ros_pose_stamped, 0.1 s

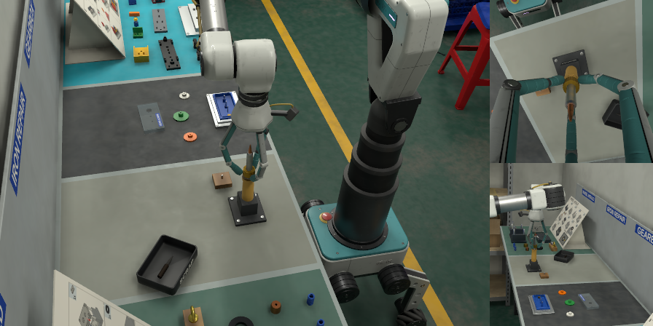R 421 177 137, 0 -1 -100, 68 73 0, 26, tips 0 -20 200, 17 10 200, -17 10 200. Camera 624 996 973, -17 -70 -69, -98 20 3
pose: {position: {x: 0.4209, y: 0.1769, z: 0.1366}, orientation: {x: 0.367, y: 0.930, z: -0.002, w: 0.001}}
gripper: {position: 0.0262}
thumb: {thumb_x: 0.0000, thumb_y: -0.0195, thumb_z: 0.1996}
index: {index_x: 0.0169, index_y: 0.0095, index_z: 0.2000}
middle: {middle_x: -0.0169, middle_y: 0.0098, middle_z: 0.1995}

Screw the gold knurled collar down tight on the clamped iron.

pose: {position: {x: 0.4212, y: 0.1770, z: 0.1354}, orientation: {x: 0.365, y: 0.931, z: -0.002, w: 0.002}}
gripper: {position: 0.0074}
thumb: {thumb_x: 0.0000, thumb_y: -0.0032, thumb_z: 0.1934}
index: {index_x: -0.0051, index_y: -0.0030, index_z: 0.1908}
middle: {middle_x: 0.0031, middle_y: -0.0019, middle_z: 0.1913}
